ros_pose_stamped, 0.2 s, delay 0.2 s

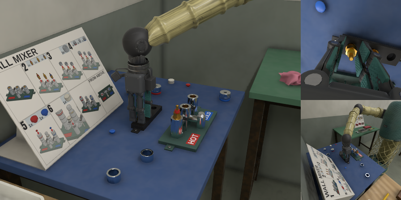R 880 171 894, -1 -1 -100, 16 -99 1, 31. Camera 335 876 1390, 52 -73 -45, -82 -58 -1
pose: {position: {x: 0.8795, y: 0.1714, z: 0.8943}, orientation: {x: 0.997, y: 0.079, z: -0.003, w: 0.003}}
gripper: {position: 0.0314}

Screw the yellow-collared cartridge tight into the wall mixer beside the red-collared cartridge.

pose: {position: {x: 0.8797, y: 0.1713, z: 0.8940}, orientation: {x: 0.997, y: 0.079, z: -0.001, w: 0.000}}
gripper: {position: 0.0284}
